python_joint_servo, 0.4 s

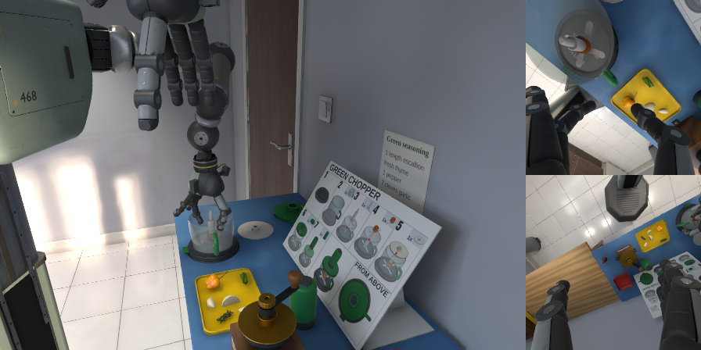R joints 154 34 -128 116 -72 46 72, 442 -201 1379, 0 0 -100, 0 100 0, 126, tips 0 -75 145, 23 74 147, 0 74 147, -23 74 147. L joints 85 43 -111 128 -72 -17 -34, 365 180 1012, 1 0 -100, 89 -46 1, 51, tips 0 35 145, 23 -98 133, 0 -34 147, -23 -99 132. Torso joints 927. Base. Camera 584 -583 1436, -9 93 -35, 100 10 -1
right.servo_j([2.689, 0.592, -2.239, 2.025, -1.251, 0.810, 1.252])
right.gripper.move(0.126)
right.move_thumb(0.000, -0.075, 0.145)
right.move_index(0.023, 0.074, 0.147)
right.move_middle(0.000, 0.074, 0.147)
right.move_ring(-0.023, 0.074, 0.147)
left.servo_j([1.490, 0.743, -1.930, 2.226, -1.265, -0.305, -0.598])
left.gripper.move(0.051)
left.move_thumb(0.000, 0.035, 0.145)
left.move_index(0.023, -0.098, 0.133)
left.move_middle(0.000, -0.034, 0.147)
left.move_ring(-0.023, -0.099, 0.132)
torso.move(0.927)
base.move(0.000, 0.000, 0.000)

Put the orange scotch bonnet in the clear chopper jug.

right.servo_j([2.692, 0.593, -2.237, 2.028, -1.252, 0.813, 1.255])
left.servo_j([1.375, 0.500, -1.965, 1.989, -1.182, -0.355, -0.861])
left.gripper.move(0.052)
left.move_index(0.023, -0.103, 0.128)
left.move_ring(-0.023, -0.103, 0.128)
